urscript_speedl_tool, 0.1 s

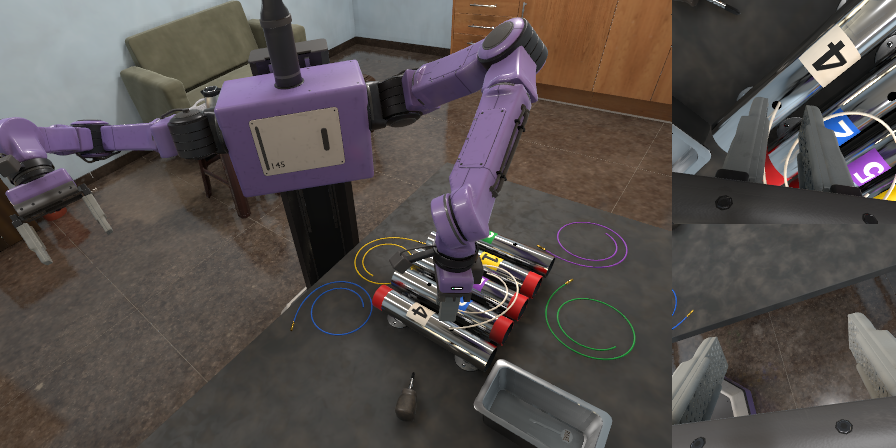R -518 428 520, 45 71 -55, -77 0 -64, 94. L 116 611 453, -6 100 -1, 7 1 100, 26. Base. Camera 737, -9 65 75, 99 13 0

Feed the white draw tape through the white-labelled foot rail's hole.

speedl(in_tool([0.000, 0.000, 0.000, 0.00, 0.00, 0.00]), a=5) # right
rq_move(0) # right
speedl(in_tool([-0.083, 0.020, -0.137, 0.21, 0.31, -1.25]), a=5) # left
rq_move(184) # left
set_base([0.000, 0.000, 0.00])
